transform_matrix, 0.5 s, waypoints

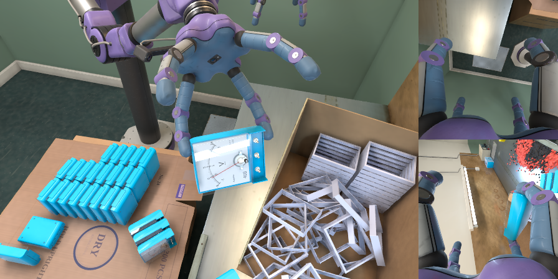R 798 -753 1329, 55 -78 -31, 45 59 -67, 195, tips 0 -124 170, 95 -3 181, -4 95 181, -124 0 170. L 737 -37 1171, 0 0 -100, -46 -89 0, 195, tips 0 110 179, 110 0 179, 0 -110 179, -110 0 179. Camera 871 -1023 1615, -24 60 -77, 93 36 -1
right matrix: -0.702 0.450 0.552 0.798 -0.234 0.586 -0.775 -0.753 -0.672 -0.674 -0.306 1.329; gripper: 0.195; thumb: 0.000 -0.124 0.170; index: 0.095 -0.003 0.181; middle: -0.004 0.095 0.181; ring: -0.124 0.000 0.170
left matrix: 0.890 -0.455 0.000 0.737 -0.455 -0.890 -0.001 -0.037 0.000 0.001 -1.000 1.171; gripper: 0.195; thumb: 0.000 0.110 0.179; index: 0.110 0.000 0.179; middle: 0.000 -0.110 0.179; ring: -0.110 0.000 0.179

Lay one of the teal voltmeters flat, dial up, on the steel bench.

right matrix: -0.501 0.106 0.859 0.785 -0.544 0.733 -0.408 -0.635 -0.673 -0.672 -0.310 1.167; gripper: 0.184; index: 0.084 0.003 0.182; middle: 0.002 0.085 0.183
left matrix: 0.890 -0.455 0.000 0.736 -0.455 -0.890 0.001 -0.037 0.000 -0.001 -1.000 1.171
